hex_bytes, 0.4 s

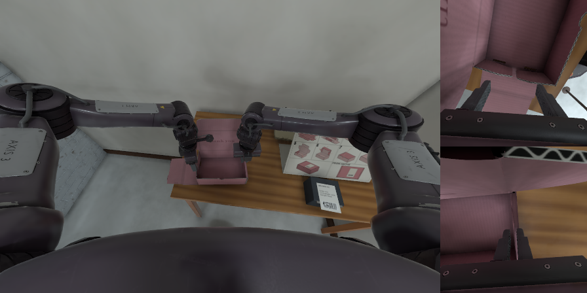R 115 608 343, 5 100 7, 100 -5 1, 10. L -123 607 336, 1 100 -1, 17 -2 -98, 77. Base. Head 0 55. Camera 709, 0 82 57, 100 0 0

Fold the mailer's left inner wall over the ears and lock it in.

7E27E785E85B7FB80B4826B7809755787833202000800801802800800
